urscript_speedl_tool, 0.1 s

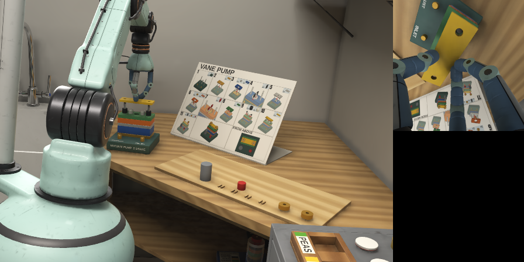R -173 388 1563, 0 100 -2, 17 2 99, 16, tips 0 -39 145, 5 -1 146, -5 -1 146. Base. Camera 558, 2 31 95, 100 -7 0

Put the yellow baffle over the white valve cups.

speedl(in_tool([0.001, 0.004, 0.016, 0.04, -0.01, 0.04]), a=5)
rq_move(189)
set_thumb([0.000, 0.000, 0.000])
set_index([0.000, 0.000, 0.000])
set_middle([0.000, 0.000, 0.000])
set_base([0.000, 0.000, 0.00])
